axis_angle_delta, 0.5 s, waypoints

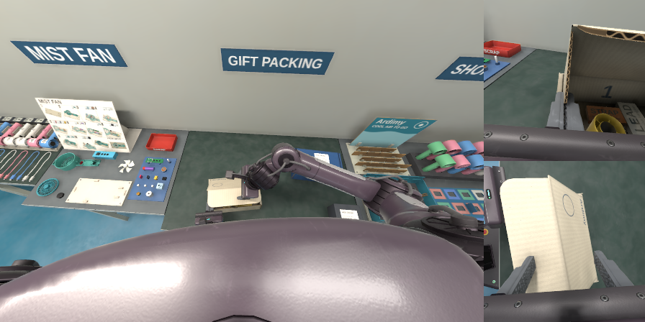R 352 -25 1026, 23 33 -92, 97 -10 21, 84. L 347 116 904, 97 0 -25, 0 -100 -1, 2. Base. Head -6 60. Camera 118 -7 1640, 49 -5 -87, -10 -99 0

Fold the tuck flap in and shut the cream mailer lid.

right position: 2.5 0.5 -6.9; rotation: -0.04 0.94 0.33 18.5; gripper: 8.4
left position: 0.1 0.0 0.0; rotation: -0.29 0.95 -0.11 0.6; gripper: 0.0
base: 0.0 0.0 0.0
head: 0.1 0.0
